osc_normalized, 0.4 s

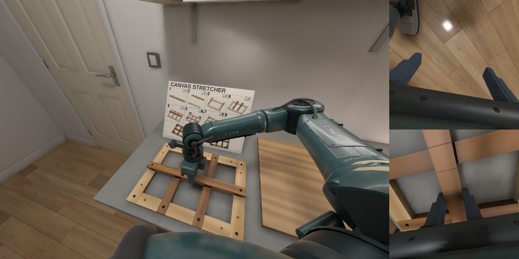R 387 -123 867, -3 2 -100, 79 -61 -3, 29. L 21 369 402, 1 -1 -100, -1 100 -1, 110. Base. Head -20 39. Camera 110 -29 1343, 73 -27 -63, -34 -94 0

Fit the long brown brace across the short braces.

[0.010, -0.006, -0.016, -0.031, -0.048, 0.000, 1.00, 0.000, 0.000, 0.000, 0.000, 0.000, 0.000, -1.00, 0.000, 0.000, 0.000, 0.000, 0.000]
